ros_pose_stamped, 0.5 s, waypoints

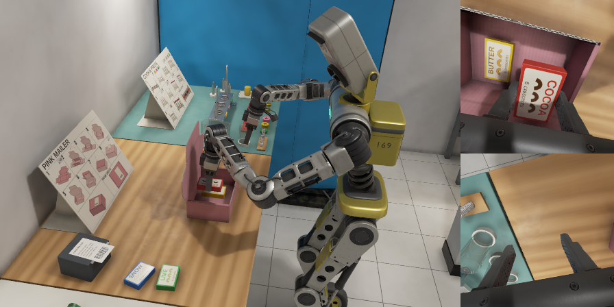R 416 -265 120, 21 0 -98, 0 100 0, 70. L 504 92 115, 8 1 -100, -1 100 0, 55. Base. Camera 235 1461 1099, 12 -84 -52, -99 -16 3
right_pose: {position: {x: 0.4158, y: -0.2650, z: 0.1204}, orientation: {x: -0.002, y: 0.994, z: -0.001, w: 0.108}}
right_gripper: {position: 0.0696}
left_pose: {position: {x: 0.5044, y: 0.0922, z: 0.1149}, orientation: {x: -0.004, y: 0.999, z: 0.003, w: 0.042}}
left_gripper: {position: 0.0548}
base: {forward: 0.0000, left: 0.0000, turn_left: 0.000}

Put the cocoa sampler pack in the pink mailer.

right_pose: {position: {x: 0.4157, y: -0.2650, z: 0.1204}, orientation: {x: -0.002, y: 0.994, z: -0.001, w: 0.108}}
left_pose: {position: {x: 0.5044, y: 0.0927, z: 0.0789}, orientation: {x: -0.006, y: 0.999, z: 0.002, w: 0.043}}
left_gripper: {position: 0.0530}
